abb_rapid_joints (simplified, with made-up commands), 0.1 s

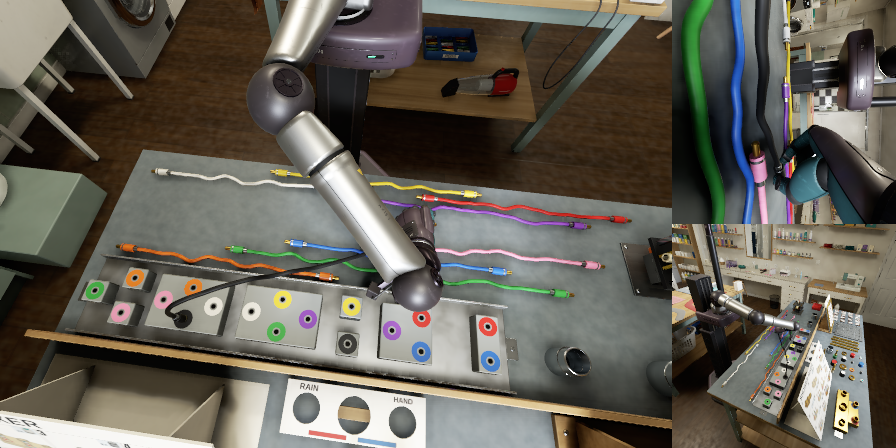R joints 8 98 66 56 144 -101 -2, 448 242 876, -39 57 -72, -86 -50 7, 3, tips 14 34 124, 17 59 125, 7 45 63, -10 41 57, -22 41 51. Torso joints 802. Base. Camera 747 74 1506, -41 -4 -91, -12 99 1
MoveAbsJ [7.8,97.5,66.2,55.5,144.3,-100.9,-2.4], v10, fine, tool0;
g_MoveTo 2.6;
Set_thumb [14.0,34.1,123.9];
Set_index [17.1,58.9,125.2];
Set_middle [6.7,44.6,63.2];
Set_ring [-9.7,41.5,56.8];
Set_little [-21.7,40.8,51.3];
Set_torso [801.9];
Set_base [0.0,0.0,0.0];

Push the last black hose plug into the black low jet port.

MoveAbsJ [8.4,91.7,66.1,59.9,143.0,-101.3,1.1], v300, fine, tool0;
g_MoveTo 0.0;
Set_thumb [16.9,52.0,117.9];
Set_index [18.7,42.4,118.7];
Set_middle [6.7,44.8,63.2];
Set_ring [-10.7,42.4,55.9];
Set_little [-21.3,40.7,51.2];
Set_base [0.1,0.0,0.0];
